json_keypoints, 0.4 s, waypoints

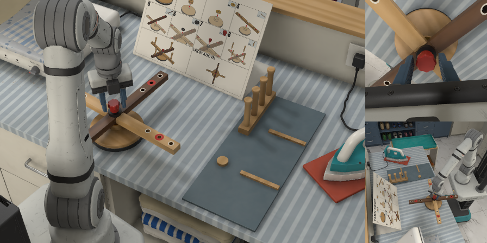R 405 219 111, 0 0 -100, 83 -56 0, 43. Camera -427 -718 1261, 55 45 -70, 62 -78 -2
{"arm": {"points": [405.5, 218.2, 231.0, 379.2, 236.0, 111.1, 431.1, 201.1, 110.9]}}

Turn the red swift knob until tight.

{"arm": {"points": [404.4, 218.6, 231.8, 375.5, 208.7, 111.6, 434.7, 228.7, 111.9]}}
